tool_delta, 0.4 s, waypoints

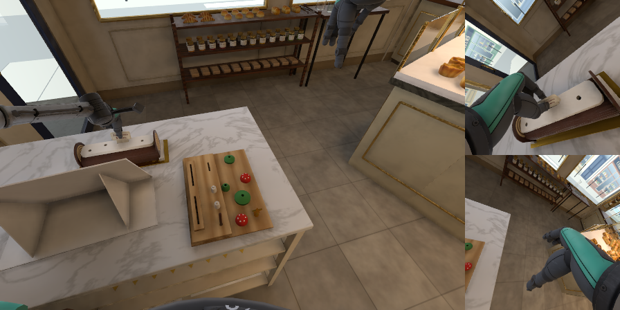R 222 186 485, 0 100 0, 12 0 99, 96, tips 15 -12 123, 21 106 124, 4 106 125, -13 107 122, -28 104 102. L -406 508 570, -15 99 4, 35 9 -93, 0, tips 16 -38 124, 17 -53 125, 6 -45 63, -11 -43 56, -22 -42 50. Base. Camera 627, 0 74 68, 100 0 0

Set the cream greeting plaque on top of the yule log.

R500500500 L499501506498508500500t503487496i501512496m500500500r500500500l501500500 B500500500
